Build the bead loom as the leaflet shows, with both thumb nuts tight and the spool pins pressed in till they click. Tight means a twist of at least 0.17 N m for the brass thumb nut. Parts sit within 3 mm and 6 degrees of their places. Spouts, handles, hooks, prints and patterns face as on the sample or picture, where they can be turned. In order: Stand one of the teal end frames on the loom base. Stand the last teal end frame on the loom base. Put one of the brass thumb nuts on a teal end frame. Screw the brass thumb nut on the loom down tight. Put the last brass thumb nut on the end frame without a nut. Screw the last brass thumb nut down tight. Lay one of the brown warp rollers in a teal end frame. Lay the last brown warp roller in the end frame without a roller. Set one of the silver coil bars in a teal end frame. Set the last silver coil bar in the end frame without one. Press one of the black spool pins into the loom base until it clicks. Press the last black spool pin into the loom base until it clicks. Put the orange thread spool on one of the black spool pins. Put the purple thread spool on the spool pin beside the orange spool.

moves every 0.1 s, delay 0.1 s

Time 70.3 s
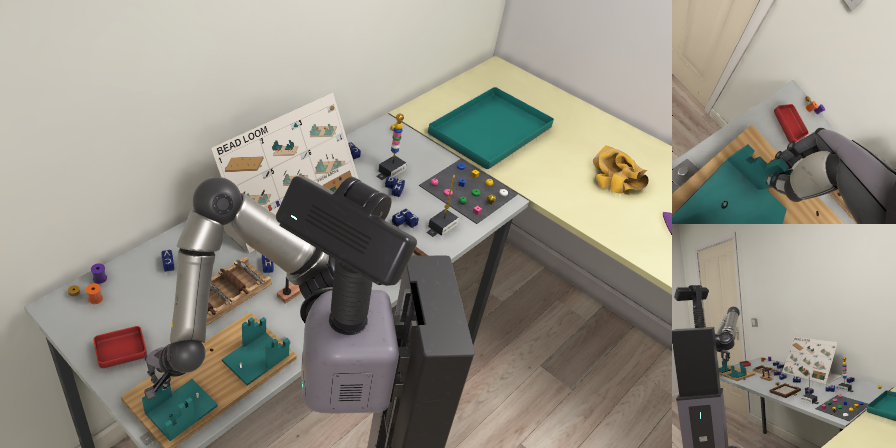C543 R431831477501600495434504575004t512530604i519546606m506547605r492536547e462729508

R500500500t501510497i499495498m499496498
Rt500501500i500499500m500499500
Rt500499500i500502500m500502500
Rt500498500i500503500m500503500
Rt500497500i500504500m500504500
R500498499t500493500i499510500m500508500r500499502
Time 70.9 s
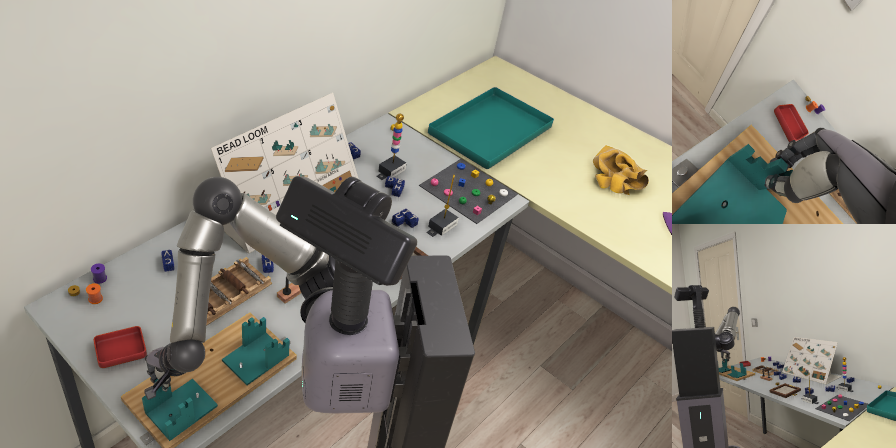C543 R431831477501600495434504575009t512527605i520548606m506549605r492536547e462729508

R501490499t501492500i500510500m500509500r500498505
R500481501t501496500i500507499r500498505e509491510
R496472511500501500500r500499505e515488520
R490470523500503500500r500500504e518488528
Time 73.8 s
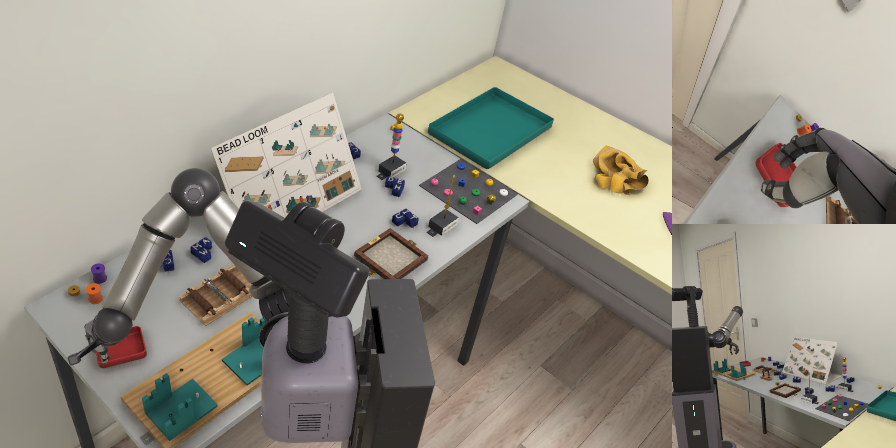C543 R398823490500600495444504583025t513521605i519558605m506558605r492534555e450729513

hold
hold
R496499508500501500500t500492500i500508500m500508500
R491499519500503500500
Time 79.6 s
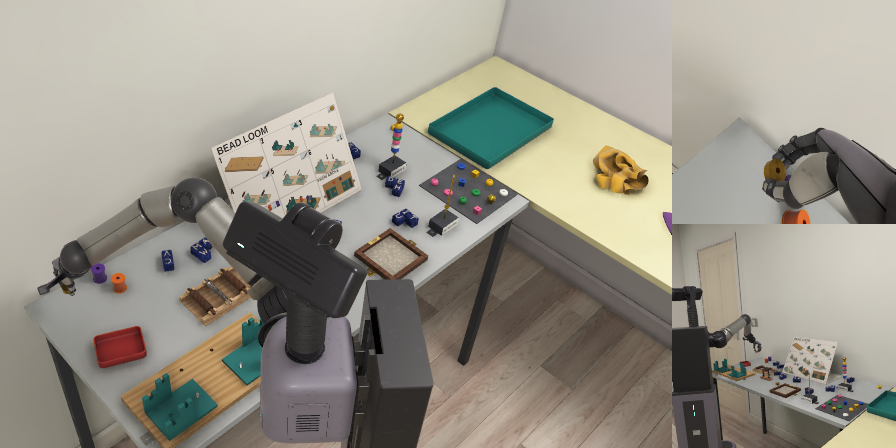C543 R368827537500600500438500578020t513523604i521555605m505555605r492534550e448745526

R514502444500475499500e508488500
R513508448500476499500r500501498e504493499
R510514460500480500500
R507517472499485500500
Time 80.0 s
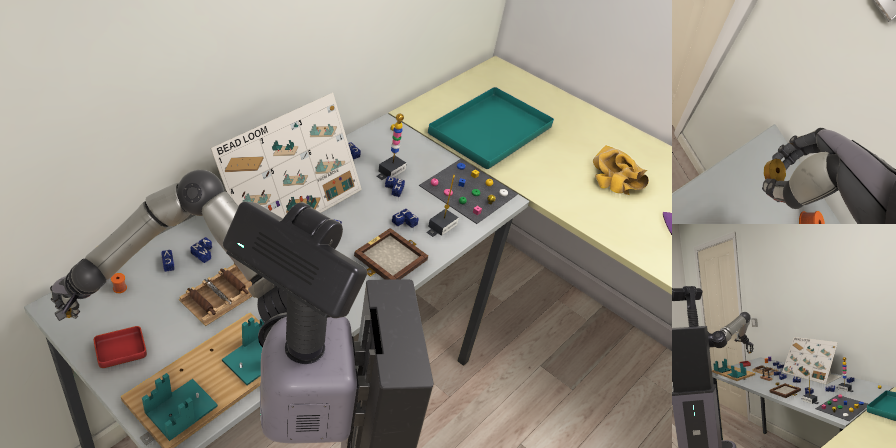C543 R373829520500600501419500558020t513522604i521555605m505555605r492535548e451741527

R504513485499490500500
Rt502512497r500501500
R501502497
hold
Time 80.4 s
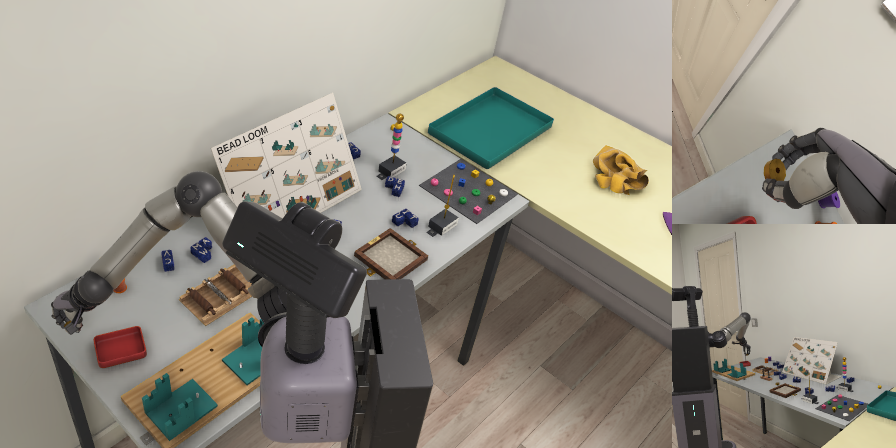C543 R375833515500600500413500549020t513522604i521555605m505555605r492535547e450742527

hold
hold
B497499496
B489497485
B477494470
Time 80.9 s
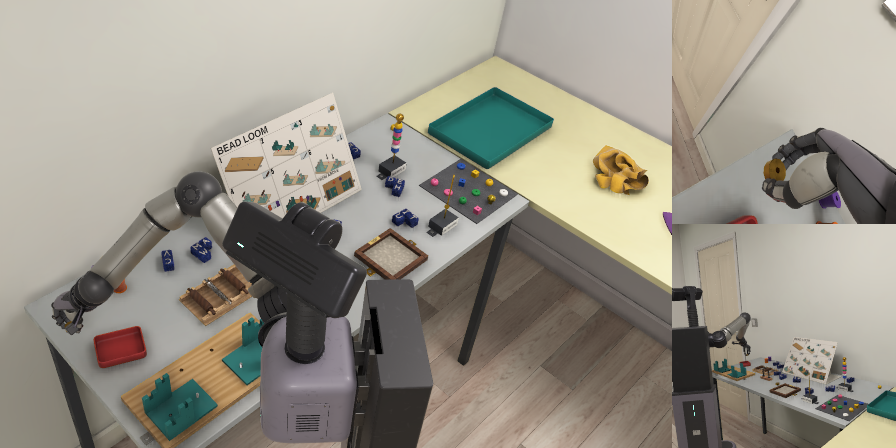C543 R375833515500600500413500549020t513522604i521555605m505554605r492536547e451742527

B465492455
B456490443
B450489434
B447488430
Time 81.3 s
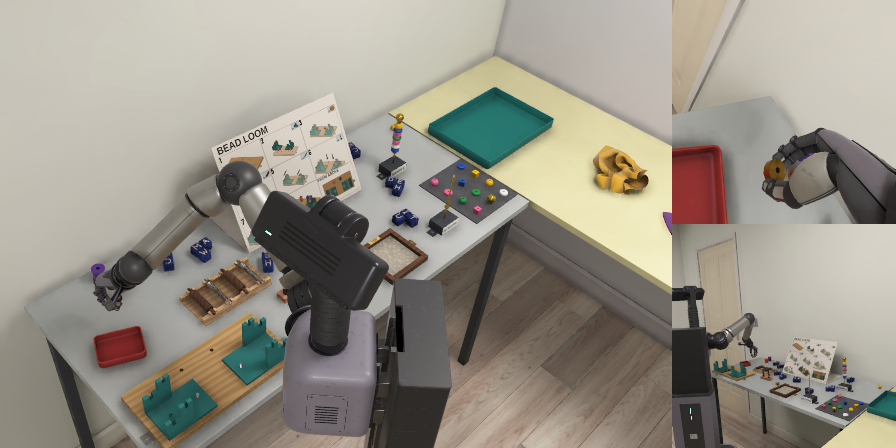C543 R398833536500600500419500559020t513522604i521555605m505554605r492536547e475742539

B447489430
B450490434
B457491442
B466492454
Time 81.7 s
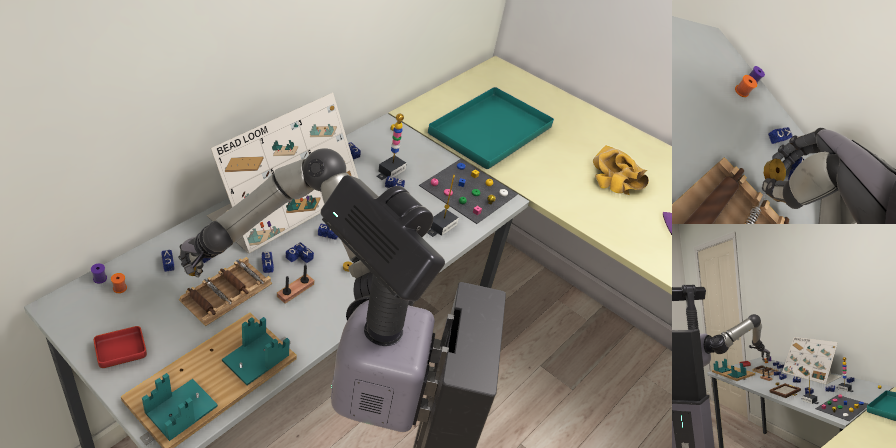C543 R442833564500600500433500574020t513522604i521555605m505554605r492536547e516742551

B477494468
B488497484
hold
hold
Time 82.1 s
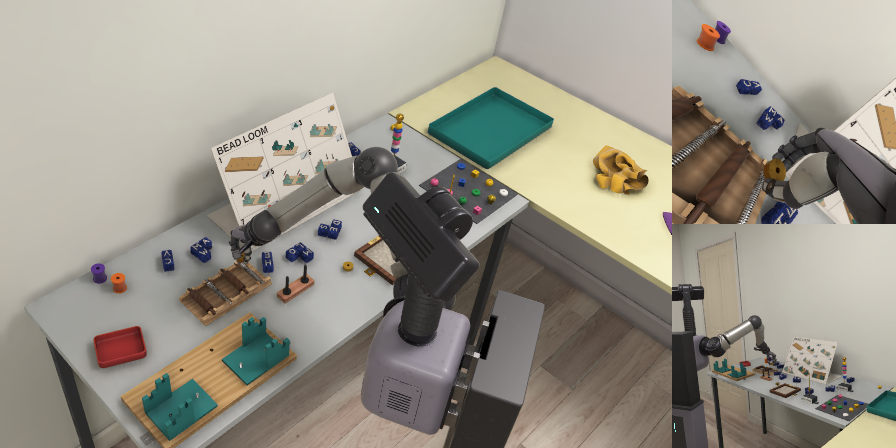C543 R466832574499600500441500581020t513522604i521555605m505554605r492536547e538742553

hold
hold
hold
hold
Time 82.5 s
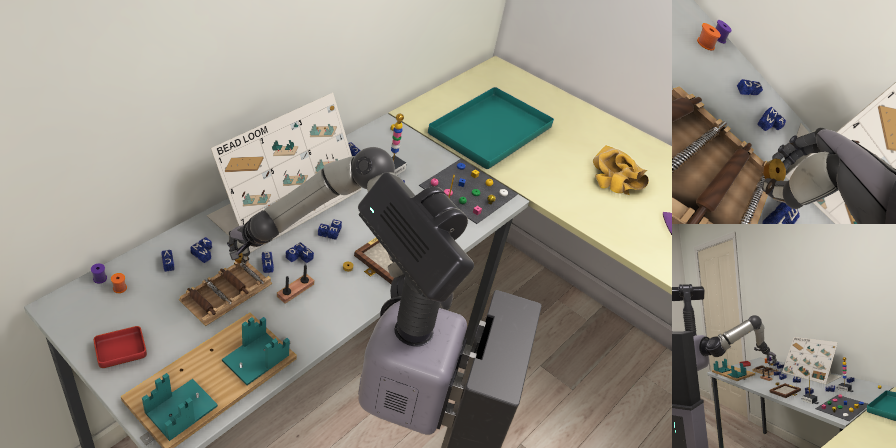C543 R464833574500600500441500581020t513522604i521555605m505554605r492536547e537742553

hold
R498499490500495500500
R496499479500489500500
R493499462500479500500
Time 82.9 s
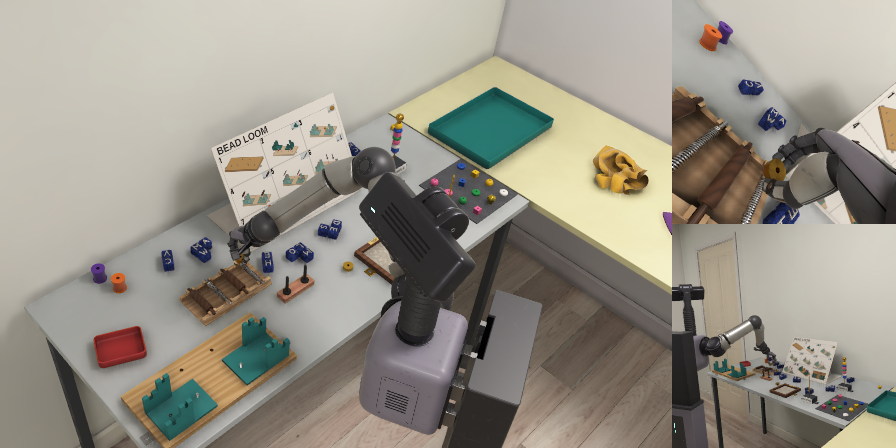C543 R464833574500600500440500580020t513522604i521555605m505554605r492536547e538742553

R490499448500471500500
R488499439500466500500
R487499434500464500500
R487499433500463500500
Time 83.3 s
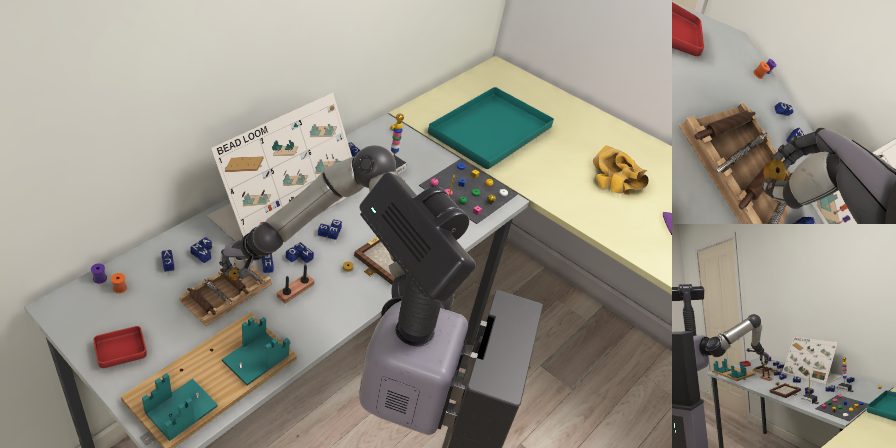C543 R461833557500600500418500557020t513522604i521555605m505554605r492536547e537740552

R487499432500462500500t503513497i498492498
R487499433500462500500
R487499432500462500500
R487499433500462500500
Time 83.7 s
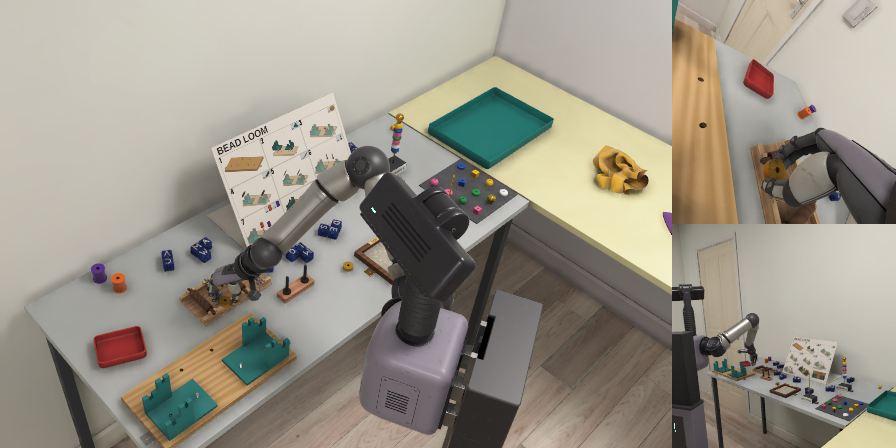C543 R458833535500600500402500518020t514523604i520556606m505554605r492536547e534738549

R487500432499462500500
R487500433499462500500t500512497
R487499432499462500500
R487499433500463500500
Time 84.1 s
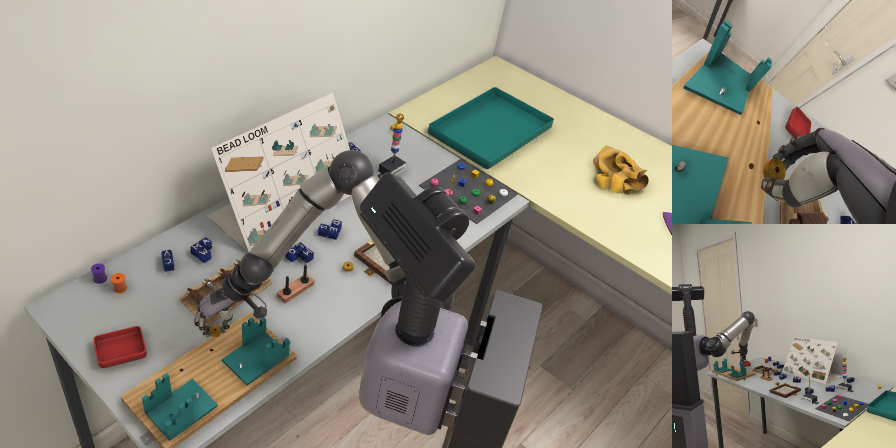C543 R454833513500600500403500475020t514523604i520556606m505554605r492536547e525736542

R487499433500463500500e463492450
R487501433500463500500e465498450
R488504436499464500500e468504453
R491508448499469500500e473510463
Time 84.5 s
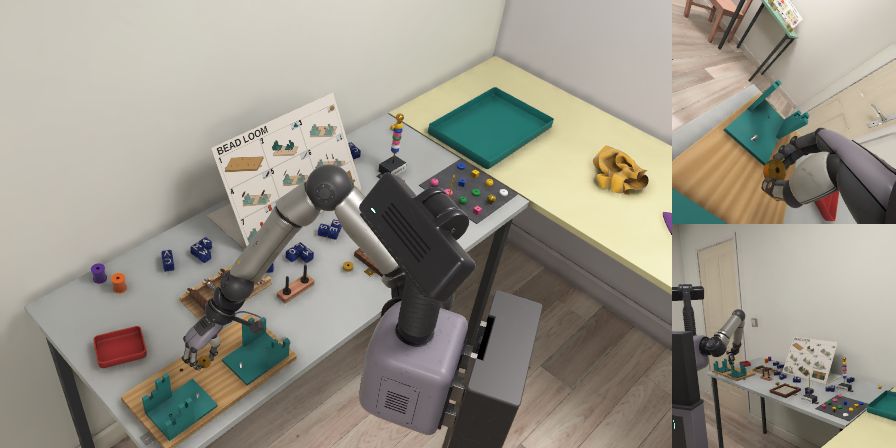C543 R451833491500600501422501437020t514523604i520556606m505554605r492536547e513732525

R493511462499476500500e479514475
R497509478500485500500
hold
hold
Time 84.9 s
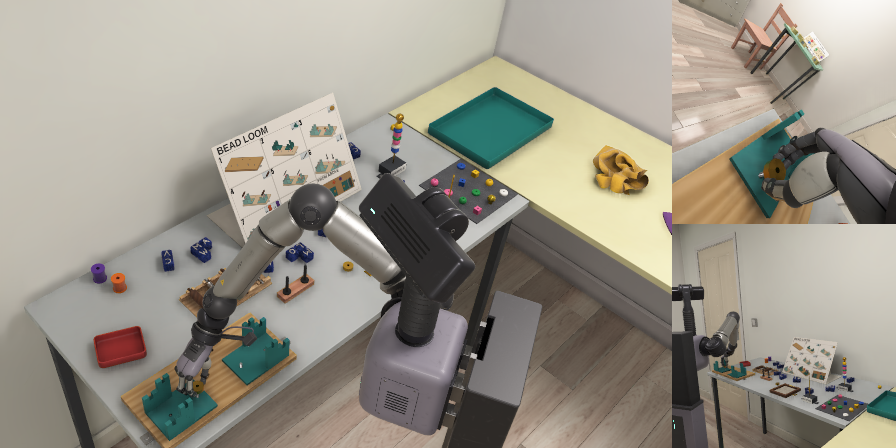C543 R449836480501600500440500420020t514523604i520556606m505554605r492536547e506736514

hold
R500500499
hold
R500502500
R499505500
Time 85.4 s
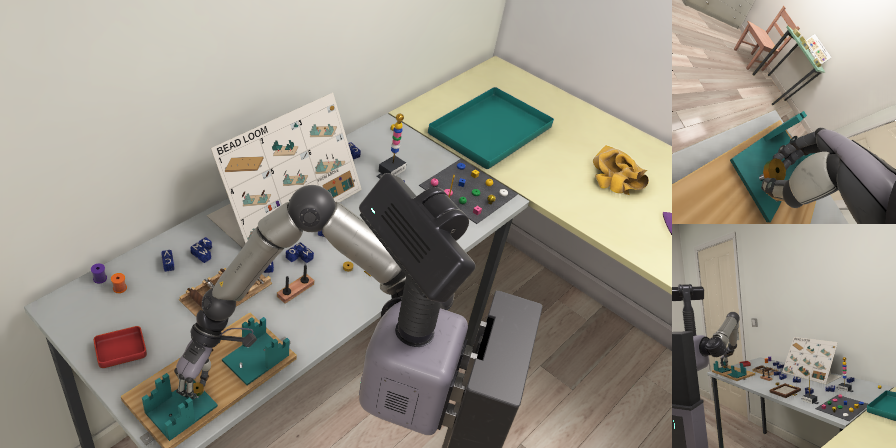C543 R449837479500600500442500419020t514523604i520556606m505554605r492536547e506736514

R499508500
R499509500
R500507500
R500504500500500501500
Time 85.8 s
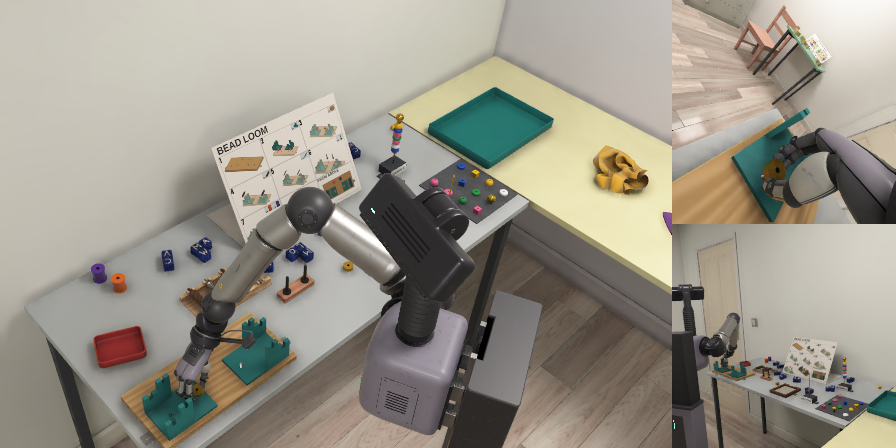C543 R448839479500600500442500419020t514523604i520556606m505554605r492536547e505738514

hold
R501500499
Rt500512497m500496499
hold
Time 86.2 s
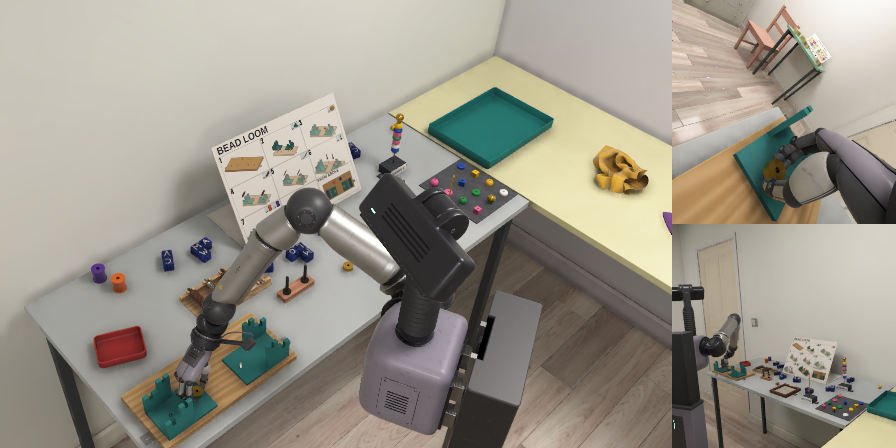C543 R448840479500600500442500419020t514522604i520556606m505554605r492536547e504739515

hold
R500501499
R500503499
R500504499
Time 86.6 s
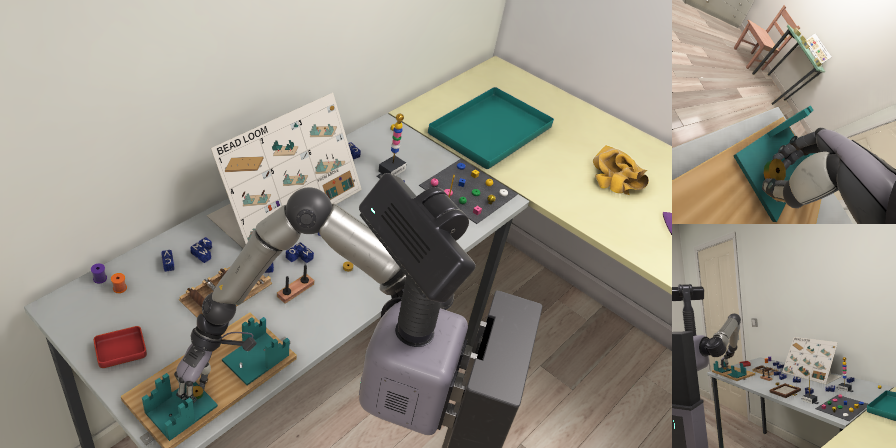C543 R448840479500600500442500419020t513523604i520556606m505555606r492536547e504739516

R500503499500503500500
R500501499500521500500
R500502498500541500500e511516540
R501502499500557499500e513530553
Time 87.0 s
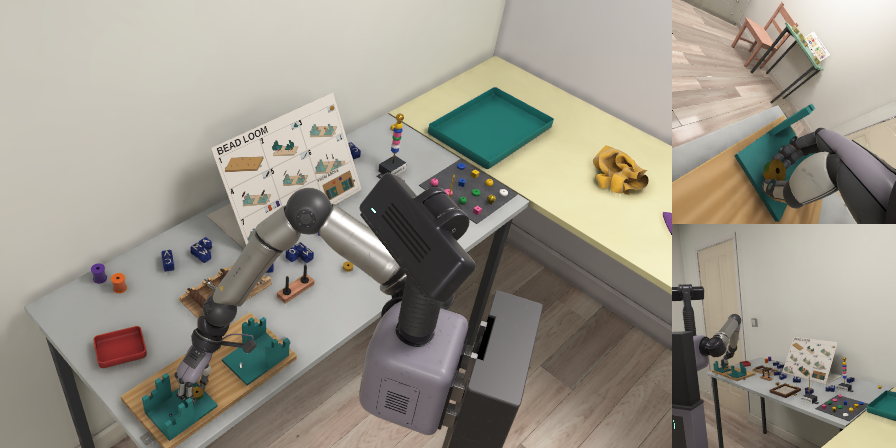C543 R448841479499600500437500422020t512522605i520555605m505554605r492536547e504740517

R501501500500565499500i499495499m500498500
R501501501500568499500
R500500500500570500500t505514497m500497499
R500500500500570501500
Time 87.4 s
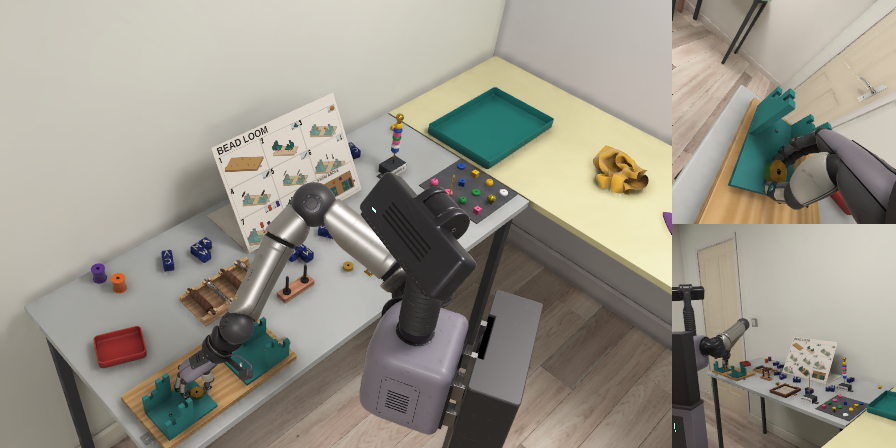C543 R448841479501600500403501477020t510522604i519554605m505554606r492536547e506750530

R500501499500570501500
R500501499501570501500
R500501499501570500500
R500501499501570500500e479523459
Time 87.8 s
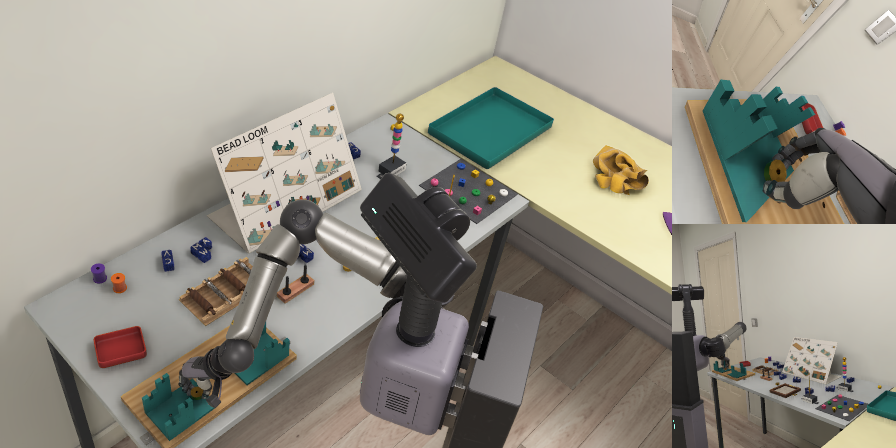C543 R448841479500600499410501544020t511522605i519554606m505554605r492536547e500755522

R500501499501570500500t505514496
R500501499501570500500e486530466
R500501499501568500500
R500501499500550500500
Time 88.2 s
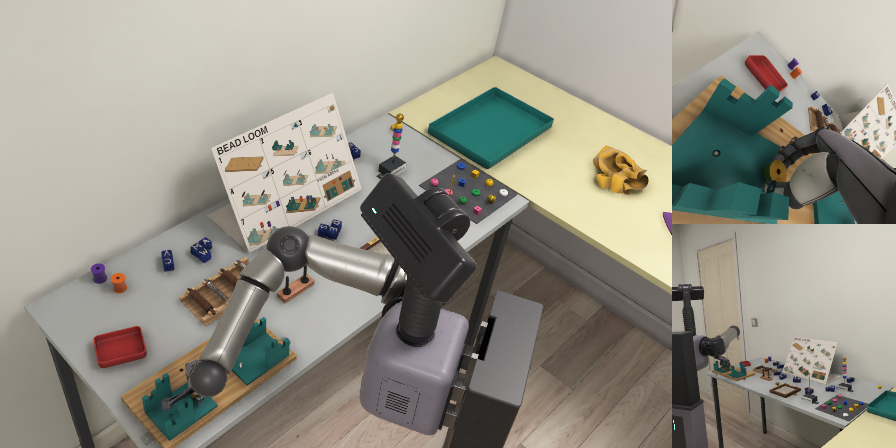C543 R449841479500600499467500594020t511522604i519554606m505554606r492536547e495763510

R500501499500529500500t506513497i499493498m500496498
hold
hold
hold
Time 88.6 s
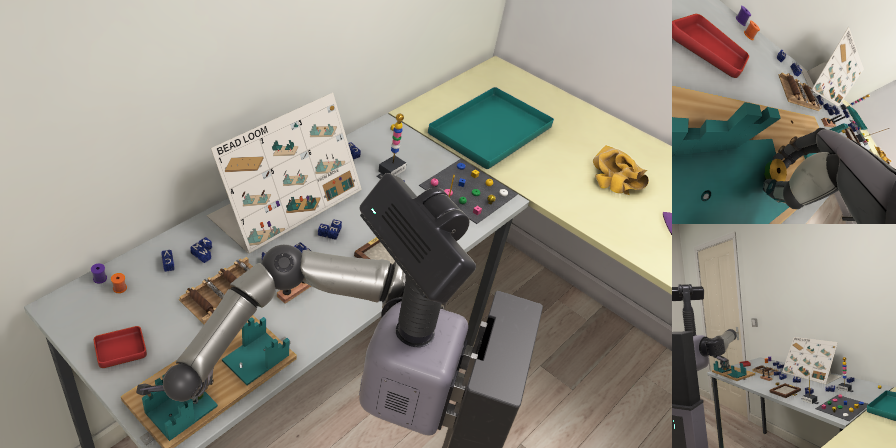C543 R449841479500600500518500598020t512523604i519555606m505555605r492536547e493768504

hold
R499501500500497500500t503507499i500496499m500497499
R499501500500491500500t500501500i500499500m500499500
R499500500500473500500t500499500i500501500m500501500e503489511
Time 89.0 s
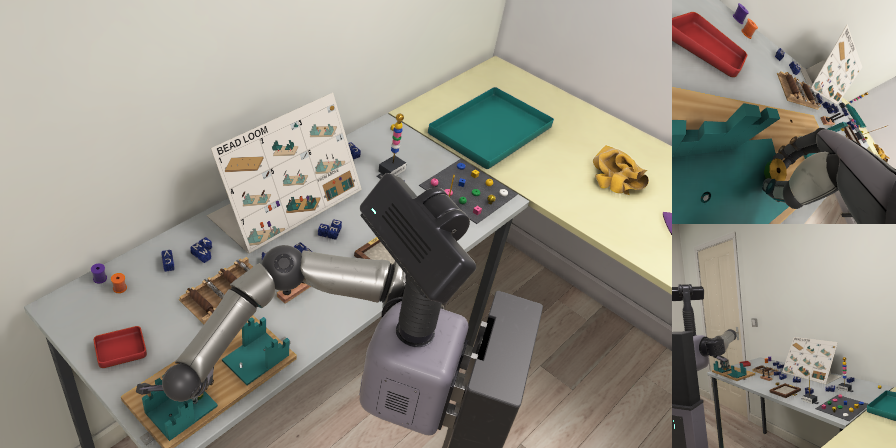C543 R449841479500600500520500598020t513522604i519556606m505555605r492536547e493768504

R499500500500454500500t500497500i500503500m500503500
R499500500501440500500t500496500i500504500m500504500e510477528
R500500499501433500500t500495500i500506500m500506500r500499502
R501499499500431500500r500499504e517475537
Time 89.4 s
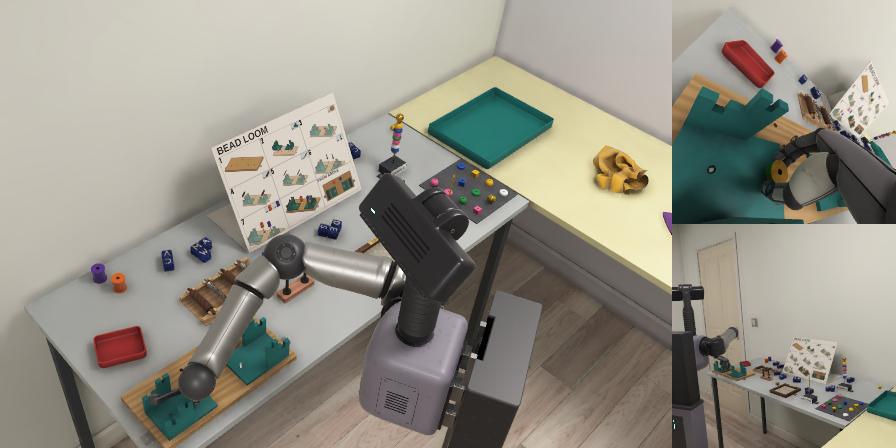C543 R448842479500600500479500598026t512519605i520558606m505558605r492536547e494763509

R502498499500430500500t500498500m500503500r500499504
R502499499500430500500i500500499r500499505e523481542
R502499499500430500500r500499504
R502499499500430500500r500499503
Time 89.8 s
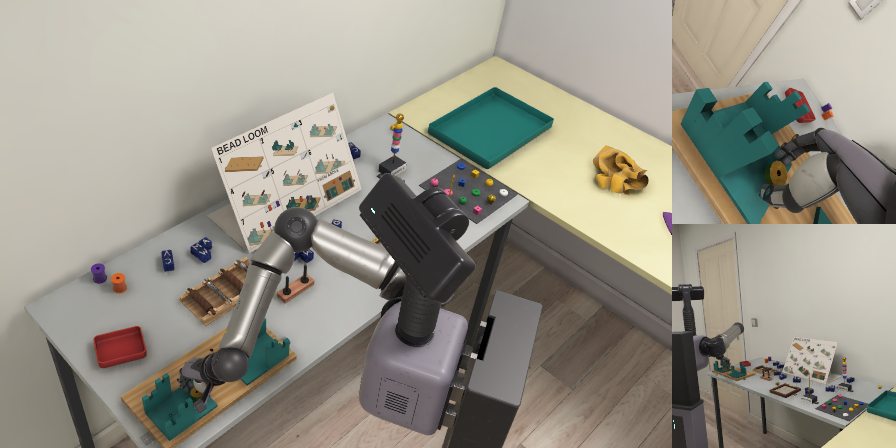C543 R448842479500600500422500562034t512516605i520563606m505562606r492535551e500755521

R502499499500430500500r500500502
R502500498500431500500
R501500498499433500500
R500499498499436501500
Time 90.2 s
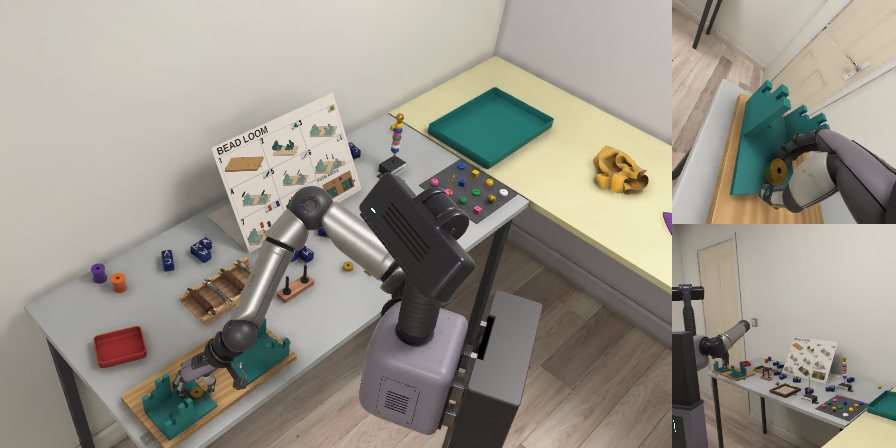C543 R449842479501600501402501479034t512516605i520562605m505562606r492534555e506751531

R498496498499440502500
R497495499499441502500e482483436
R498495500499438501500e481506454
R502497500500434499500e481521470
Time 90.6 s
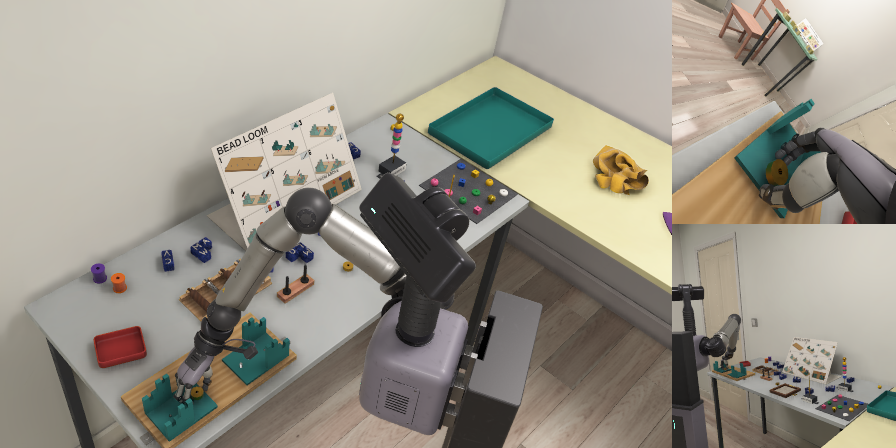C543 R448842479499600500439499421034t512516605i520562605m505562605r492534555e503740513

R504499500501431498500
R503500500501430498500
R503500499501430499500
R502499500500431499500e484547479
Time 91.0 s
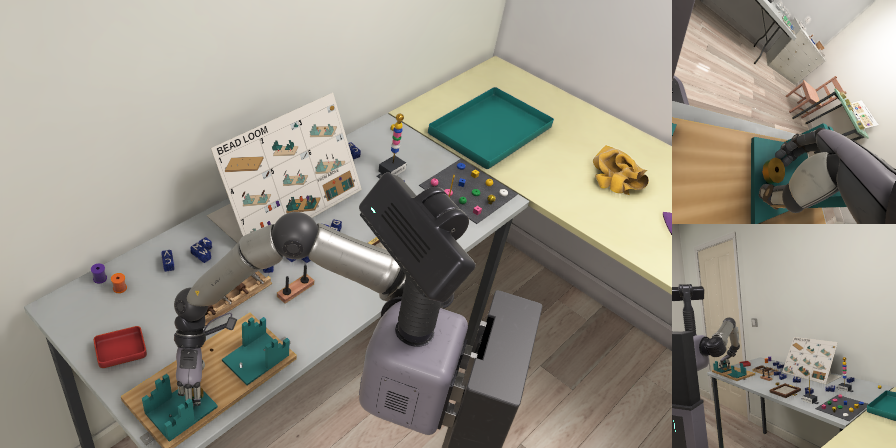C543 R448841479499600500500500400034t512516605i520562605m505562605r492534555e497748504

R502498500500431499500
R501498500500441499500
R501498499500461500500
R501498498500481500500
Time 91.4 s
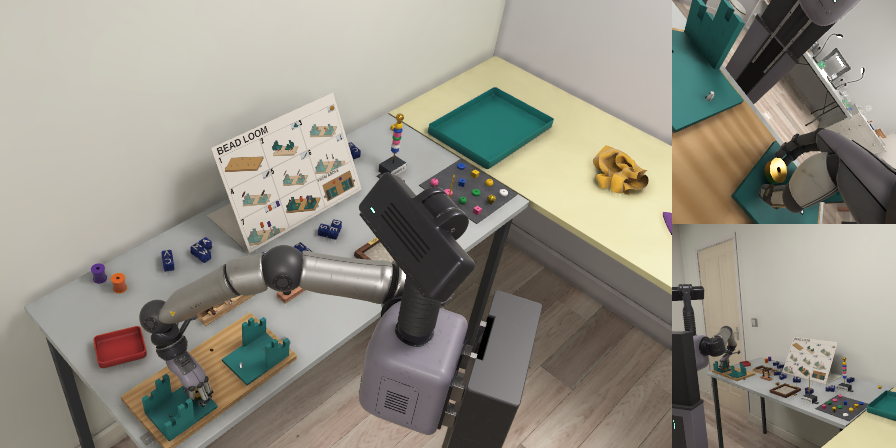C543 R448841479500600500576500436034t512516605i520562605m505562605r492534555e493763496

hold
hold
hold
hold
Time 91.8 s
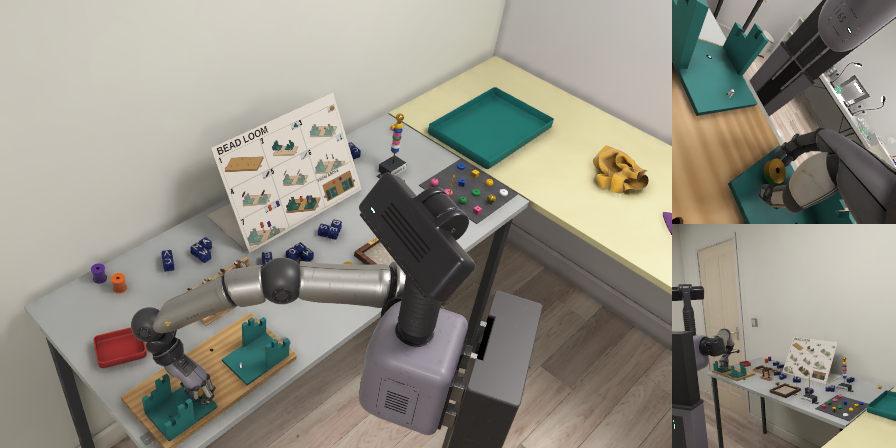C543 R448841479500600500586500449034t512516605i520562605m505562605r492534555e493766494

hold
R501500500
hold
hold
R500500500
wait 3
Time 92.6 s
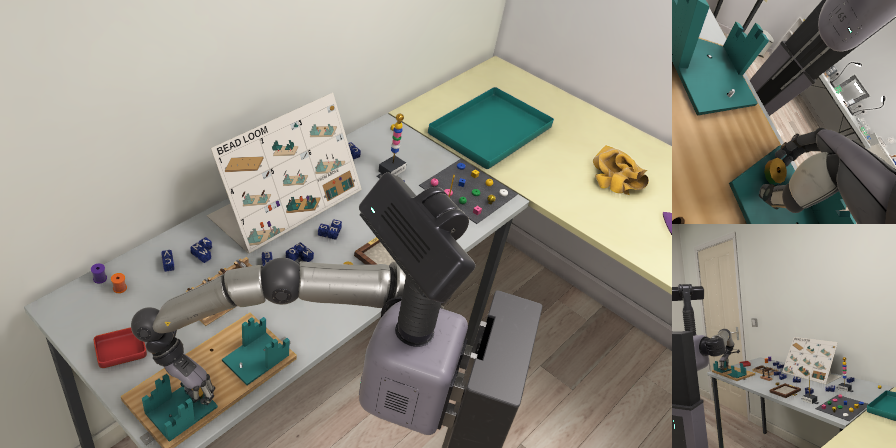C543 R448841479500600500586500449034t512516605i520562605m505562605r492534555e493766494

R501499500500501500500t500504500i500498500m500496500
R501499500500502500500t500505500i500496500m500495500
R501499500500503500500t500505500m500494500
R501499499500503500500t500505500i500496500m500494500
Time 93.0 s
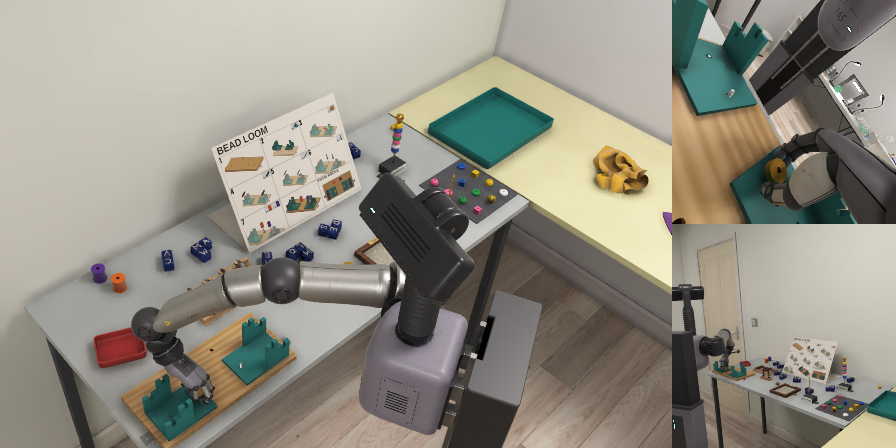C543 R448841479500600500586500448029t512518605i520560605m505559605r492534555e493766494

R501499499500506500500t500504500i500496500m500494500
R500499500500512500500t500502500m500500499
R500500500500529500500t500503499i500501500m500497499
R500500500500547500500t501507498i500499500m500495498r500500499
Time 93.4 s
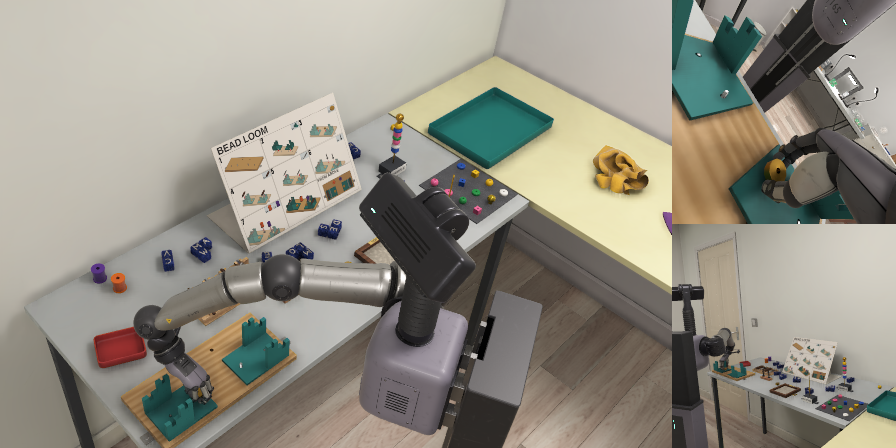C543 R449841479500600500580500440023t512521605i520557605m505557606r492534555e493765495

R500499500500560500500t501511497i499496499m500493498r500500497
R501499500500566500500t502511497
R502499500500569500500i499494499m499494498e517455519
R502498500500570500500t503511498r500500498
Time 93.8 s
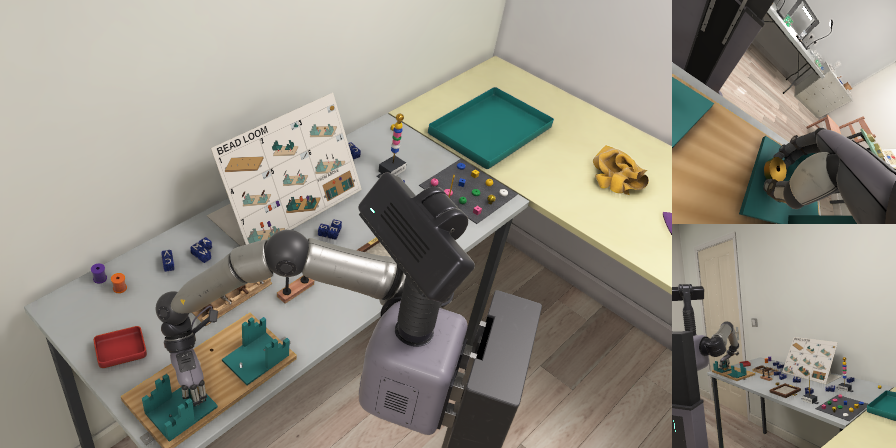C543 R448842479499600500528500404020t511523604i520557605m506554605r492534553e495753500

R502498499500570499500r500500498
R501498499500567499500r500500498e520470523
R502499499500558499500
R502499499500548500500t503512497i500496499m500498499r500500498
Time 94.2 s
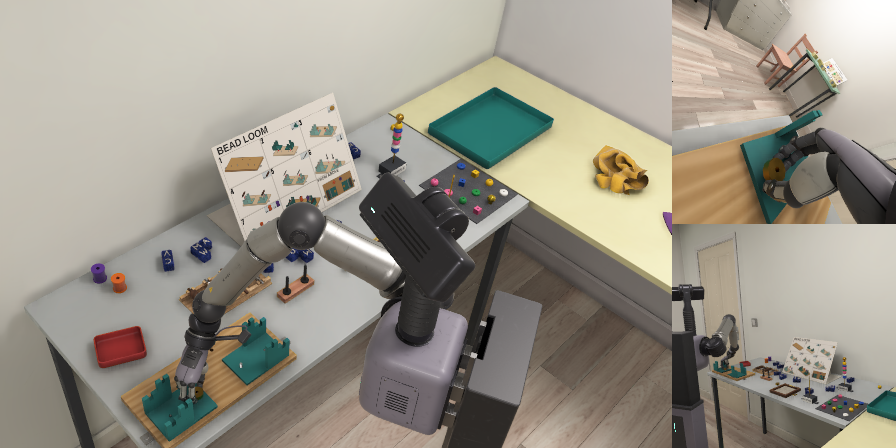C543 R448841479499600500453500412019t511522605i519556605m505552605r492534551e501740506

R503501497500539499500
R504500497500536498500e520544582
R503500498500544498500t504512497r500501498e518557574
R501498500500555500500
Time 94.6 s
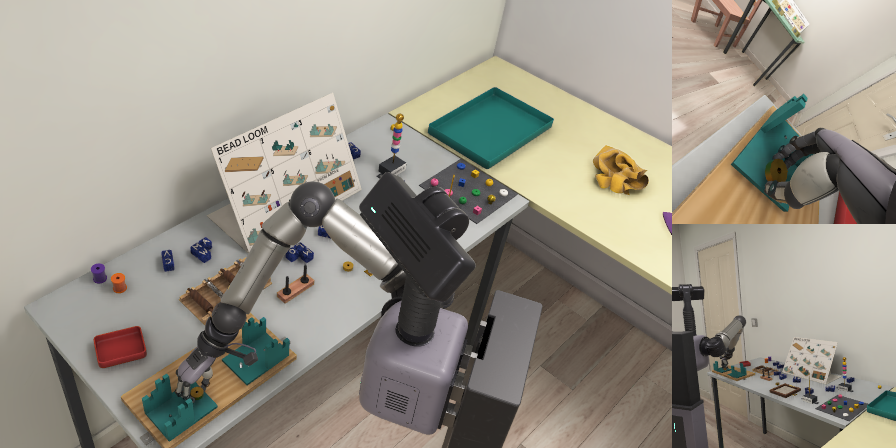C543 R449842479500600500421500438019t509523604i520555605m505554605r492534549e506743524

R499497500501565502500t507511497m501493498
R499497499501569503500
R498498499500570502500t505509498i498494498r499501499
R499498498500569502500
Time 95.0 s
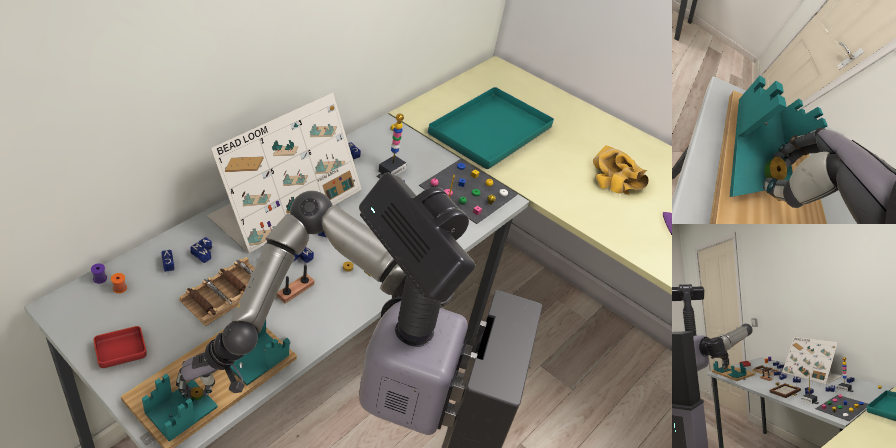C543 R449842480502600500400502509019t513524604i520557605m505555605r492535547e506758534

R499498498500569502500e474516460
R499498498501569501500t502512497m500496499
R499498498501570501500e478524458
R498498498501570500500
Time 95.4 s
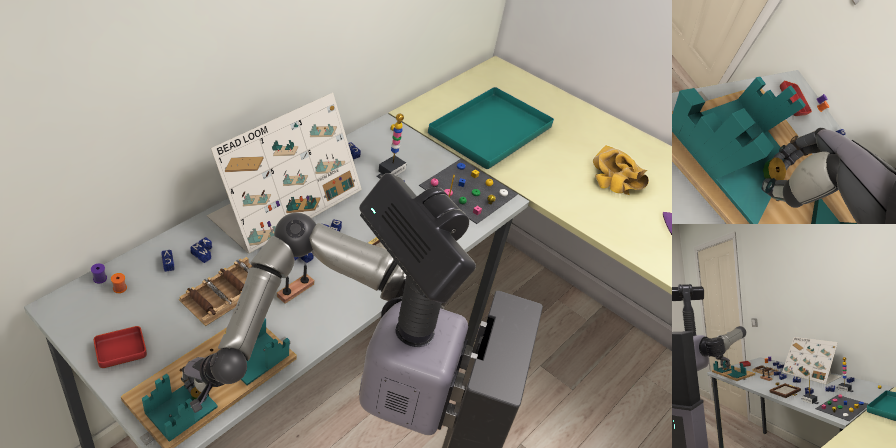C543 R449842480500600499435501576020t513522605i519556605m506553605r491536546e499763523

R499499498501570500500
R499499499501566500500
R499499499501548501500
hold
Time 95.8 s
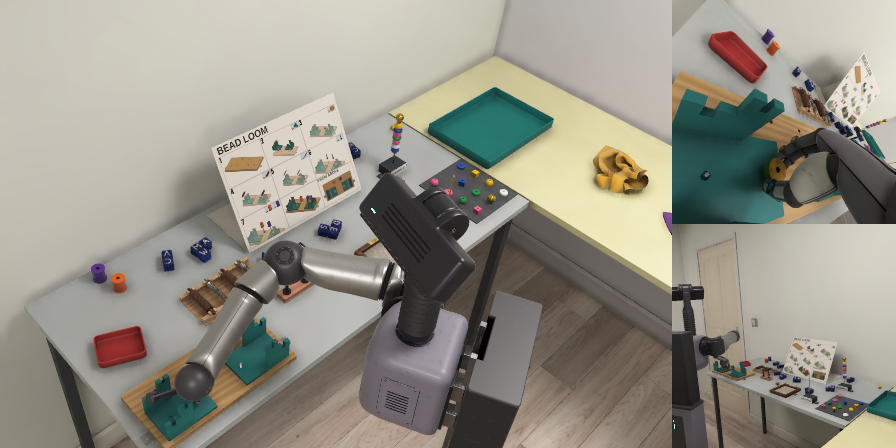C543 R449842479501600500497500600020t512522605i519556605m506554606r491536546e494770510

R498499500500511501500
hold
hold
hold
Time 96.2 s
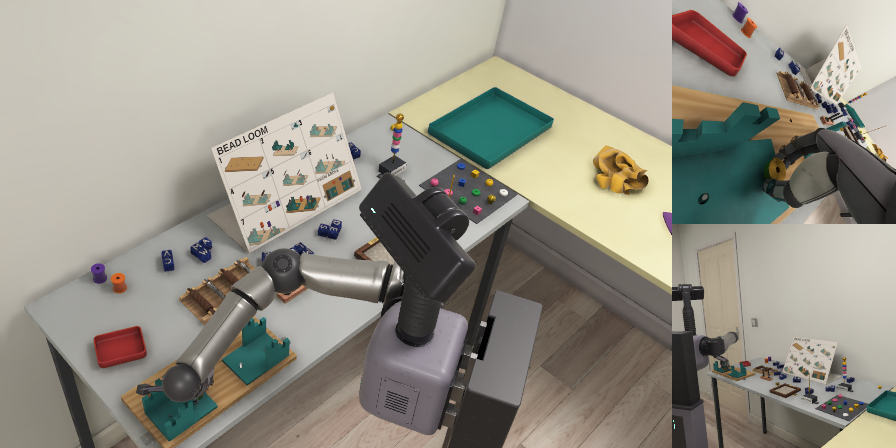C543 R449842479500600500521500598020t512523605i519556605m506554606r491536546e493772506

R498499500500497501500t502506498i500498499m500498499
R498499500500491501500t501500500i500499500m500499500
R498499501500473501500t500498500i500501500m500501500
R498499501500453501500t500497500i500503500m500503500
R499499500500439500500t500497500i500504500m500504500e510473528
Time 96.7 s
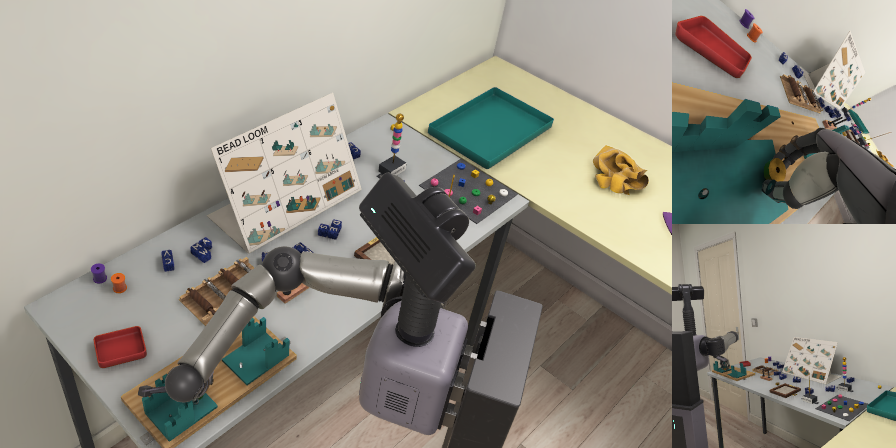C543 R449841479500600500511500599022t512521605i519557605m506555606r491536546e493771507

R500500499500432500500t500495500i500506500m500508499r500499502
R501500499500431500500i500503500m500506499r501498505e517477538
R501499499500430500500t500498500r501498507
R502499499500430500500
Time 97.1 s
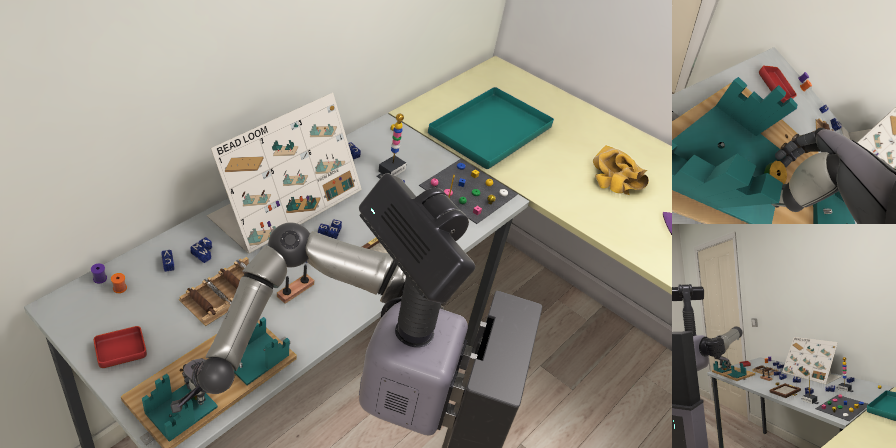C543 R448841480499600500452500588032t512517605i519562605m506561606r491535547e497762517

R502499499500430500500i501500500r500500504e526485541
R502499499500430500500
R502499499500431500500
R501499499500435500500r500500501
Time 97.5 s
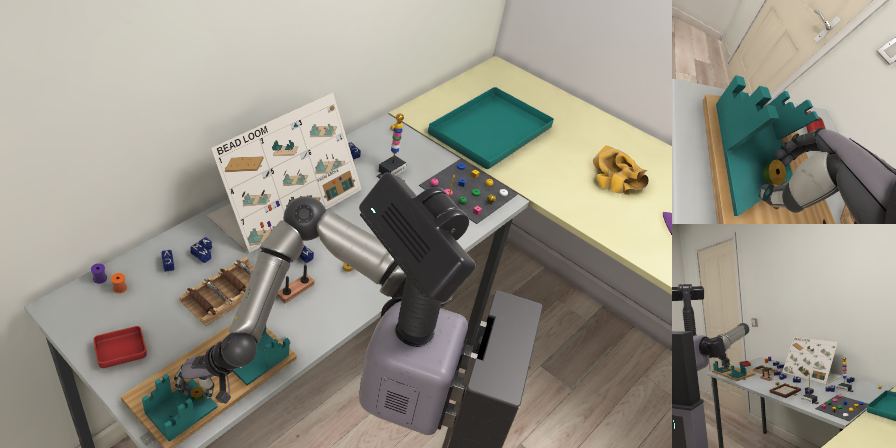C543 R448841479500600500402500518034t512516605i520562605m506563605r492534554e504756530

R501500498500440500500m500499500
R500500497499445501500
R498498498499451502500e484450429
R496496500499455503500
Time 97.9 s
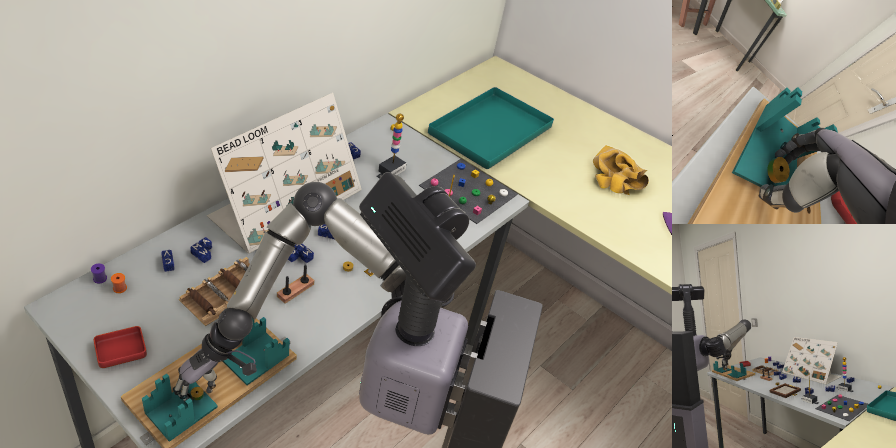C543 R450842479502600501414502450034t512516605i520562605m506562605r492534555e507748531

R497495501500456501500
R501497500500448499500e484504457
R503498500500440499500
R503500500501434499500
